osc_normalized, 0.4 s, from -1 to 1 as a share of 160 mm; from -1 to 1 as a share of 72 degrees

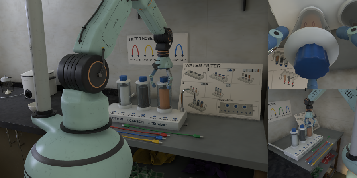R 528 115 193, -1 1 -100, 33 94 0, 84, tips 0 -50 147, 43 25 146, -44 25 147. Base. Camera -372 -605 495, 66 70 -27, 71 -70 -6

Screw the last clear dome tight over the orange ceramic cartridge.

[0.002, 0.001, 0.001, -0.005, -0.001, 0.581, -0.17, 0.000, 0.000, 0.000, 0.000, 0.000, 0.000, 0.000, 0.000, 0.000, 0.000, 0.000, 0.000]
